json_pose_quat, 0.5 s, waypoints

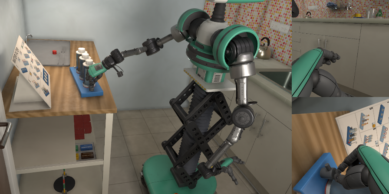R 591 -206 924, 16 -46 -87, 95 31 1, 0, tips 15 40 124, 17 51 125, 6 44 73, -10 40 65, -21 39 59. L -112 350 652, -77 31 -55, 60 63 -48, 96, tips 15 12 123, 21 -106 124, 4 -106 125, -13 -107 122, -28 -104 102. Base. Camera 735 1065 1532, -31 -83 -47, -95 29 12
{"right": {"position": [0.591, -0.206, 0.924], "rotation": [0.209, 0.569, 0.782, -0.143], "gripper": 0.000, "thumb": [0.015, 0.040, 0.124], "index": [0.017, 0.051, 0.125], "middle": [0.006, 0.044, 0.073], "ring": [-0.010, 0.040, 0.065], "little": [-0.021, 0.039, 0.059]}, "left": {"position": [-0.112, 0.350, 0.652], "rotation": [0.470, -0.424, -0.772, 0.054], "gripper": 0.096, "thumb": [0.015, 0.012, 0.123], "index": [0.021, -0.106, 0.124], "middle": [0.004, -0.106, 0.125], "ring": [-0.013, -0.107, 0.122], "little": [-0.028, -0.104, 0.102]}, "base": [0.000, 0.000, 0.000]}

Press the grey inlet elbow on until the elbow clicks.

{"right": {"position": [0.591, -0.206, 0.909], "rotation": [0.206, 0.569, 0.783, -0.145], "thumb": [0.017, 0.055, 0.119], "index": [0.020, 0.037, 0.120], "middle": [0.006, 0.044, 0.067], "ring": [-0.010, 0.040, 0.060], "little": [-0.020, 0.040, 0.054]}}
